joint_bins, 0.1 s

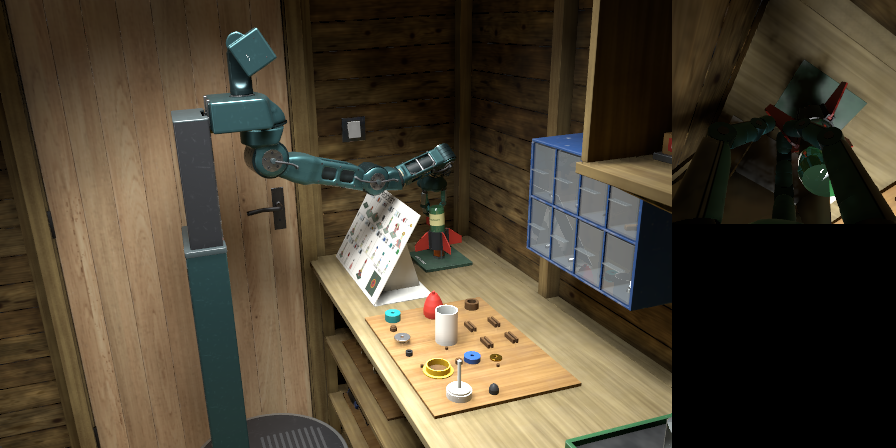R joints -9 65 40 48 -94 105, 660 197 962, 1 15 -99, 3 -99 -15, 8, tips 0 -21 152, 7 4 151, -7 4 152. Torso joints 625. Base. Camera -165 -1684 1627, 24 92 -32, 96 -27 -5

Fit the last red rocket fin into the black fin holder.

128 128 128 128 128 128 8 128 128 128 128 128 128 128 128 128 128 128 128 128
